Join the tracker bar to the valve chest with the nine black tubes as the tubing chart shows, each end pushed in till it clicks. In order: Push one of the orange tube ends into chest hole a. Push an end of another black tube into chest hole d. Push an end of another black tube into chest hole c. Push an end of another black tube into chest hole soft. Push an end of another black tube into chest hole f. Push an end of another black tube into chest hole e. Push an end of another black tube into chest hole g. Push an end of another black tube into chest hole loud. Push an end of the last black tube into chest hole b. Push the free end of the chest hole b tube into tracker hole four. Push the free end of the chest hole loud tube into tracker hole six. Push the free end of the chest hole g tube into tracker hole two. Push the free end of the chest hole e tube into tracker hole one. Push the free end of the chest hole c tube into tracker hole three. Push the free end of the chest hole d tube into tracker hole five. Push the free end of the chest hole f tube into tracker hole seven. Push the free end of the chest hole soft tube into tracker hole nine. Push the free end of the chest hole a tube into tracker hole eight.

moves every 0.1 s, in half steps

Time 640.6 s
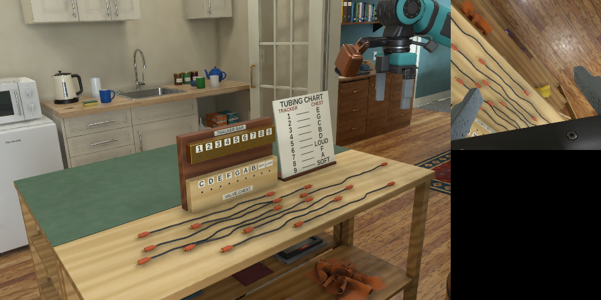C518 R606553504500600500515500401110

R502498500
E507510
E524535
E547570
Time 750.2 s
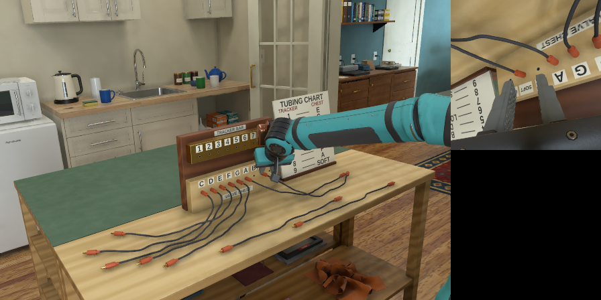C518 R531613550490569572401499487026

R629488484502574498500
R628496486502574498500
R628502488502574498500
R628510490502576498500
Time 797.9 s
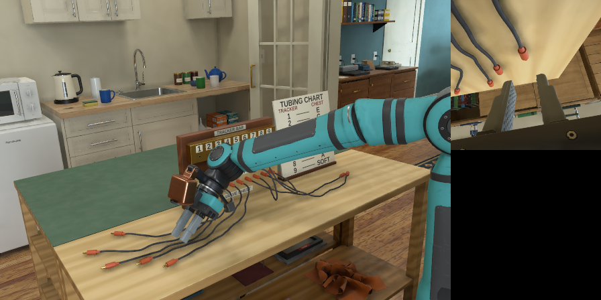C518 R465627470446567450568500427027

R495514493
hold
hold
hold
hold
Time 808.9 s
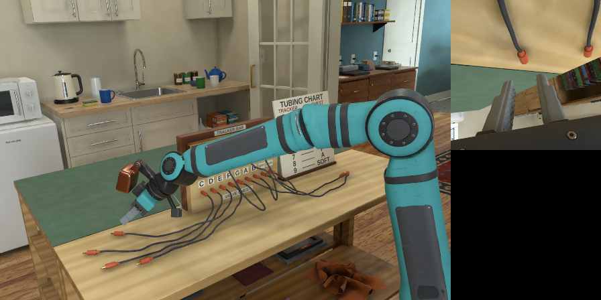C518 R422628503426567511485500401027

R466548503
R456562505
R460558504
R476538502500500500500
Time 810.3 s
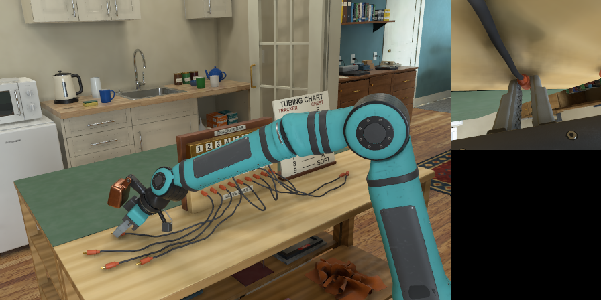C518 R415639505427567511485500401012

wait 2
R502494500
R504486499
R506466501500504500500
R512444502500506500500
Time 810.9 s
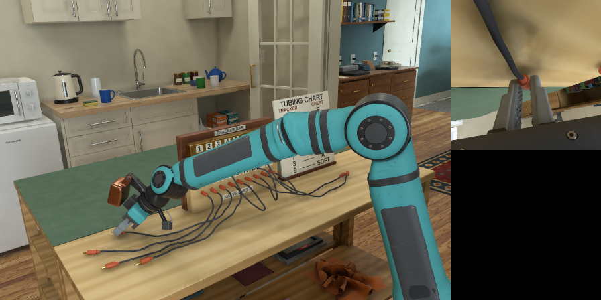C518 R415637505427567512484500401012

R525414504500514500500
R542390509500522500500
R564374515500530500500
R584368521500536500500
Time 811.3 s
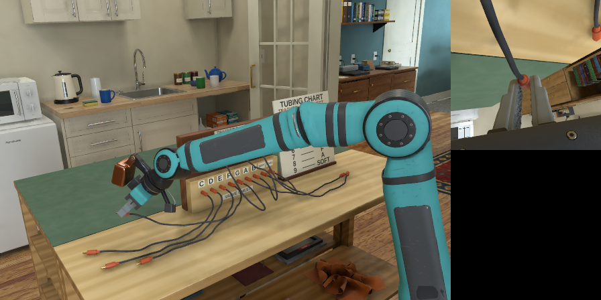C518 R422622506429567519473499404012

R604374529502540500500
R619382533502542499500
R631394538502544499500
R641406540502546499500
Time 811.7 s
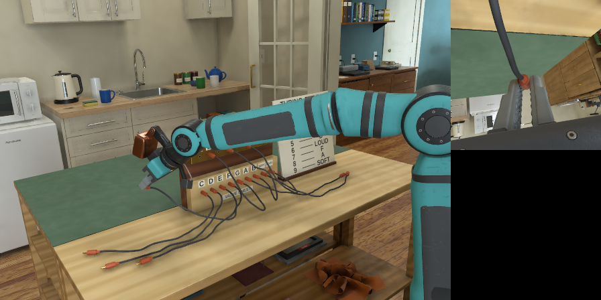C518 R437606511434567533456499410012

R649420544500546500500
R656432547500546500500
R659444553502546499500
R657456557502544499500
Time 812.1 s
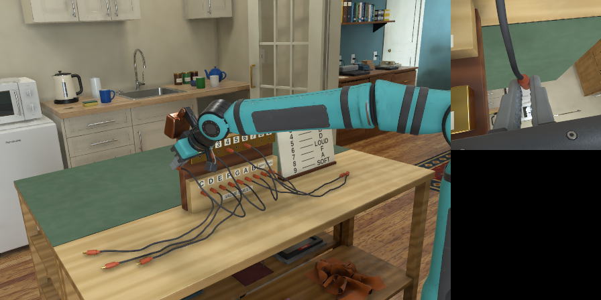C518 R462594519444567549433499425012

R645474566502540499500
R623494571501534499500
R581510569501526499500
R541522559501518498500
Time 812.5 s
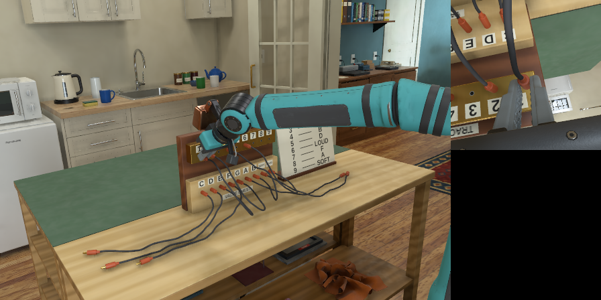C518 R479592528453567558422499437012

R513522541
R502516524
R500506510500502500500
R502500501
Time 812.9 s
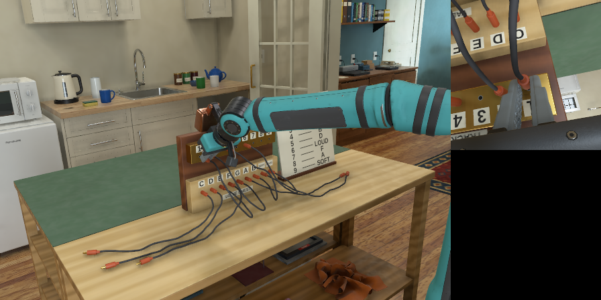C518 R480595534456567560419500441012

hold
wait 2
R499496502
R497496508
R495496511
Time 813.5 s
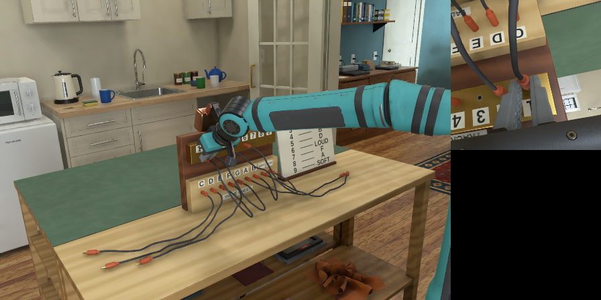C518 R480595534456567560419500441012

R493498512
R495498511
R495498511
R495496511
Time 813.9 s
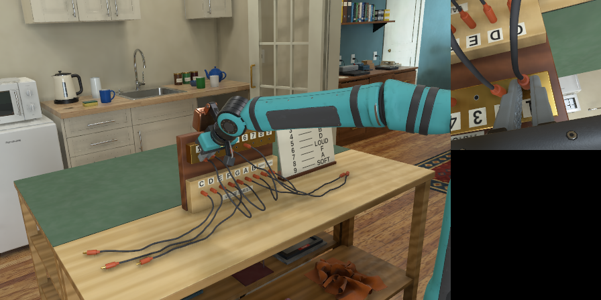C518 R479595536456567560419500441012

R493496512
R492496511
R491498513
R491498513
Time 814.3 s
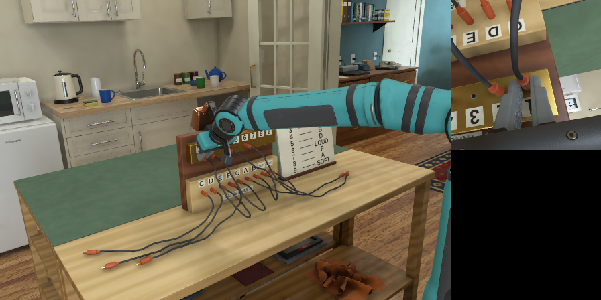C518 R477595538456567560419500441012

R492498511
R492498511
R496498505
R500498500
R501498498
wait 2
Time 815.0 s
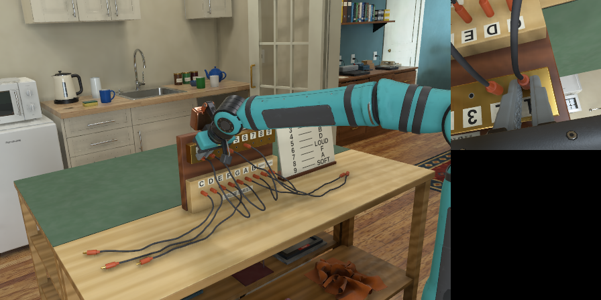C518 R477595539456567560419500441012

R503496500500500500500
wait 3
R501496498500500500515
hold
hold
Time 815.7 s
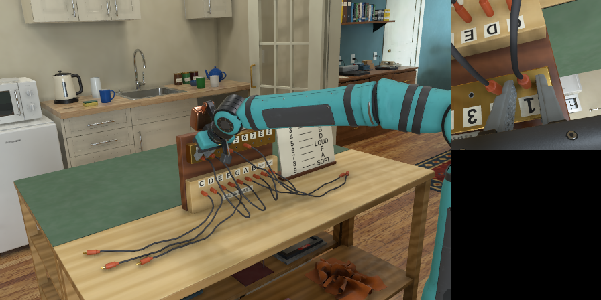C518 R477595539457567560419500441026

hold
R502496497
R508488489
R509478474
R502468447502498501500
R480468419502494501500
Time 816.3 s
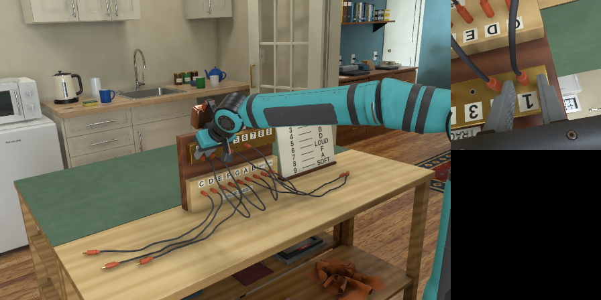C518 R477593536456567560419500441027

R442488396500480500500
R407512384500464500500
R378536383500450500500
R363552383499440502500
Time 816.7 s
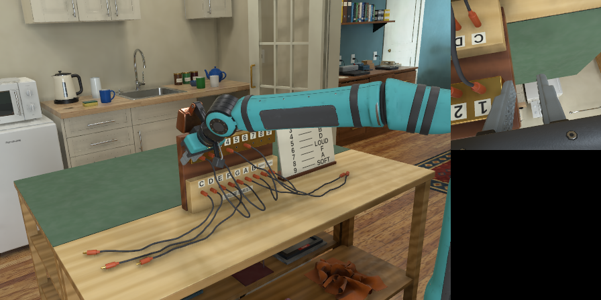C518 R466593520449567553428501430027

R358560387499434501500
R354566391498430501500
R354568396498428501500
R355572398499428503500
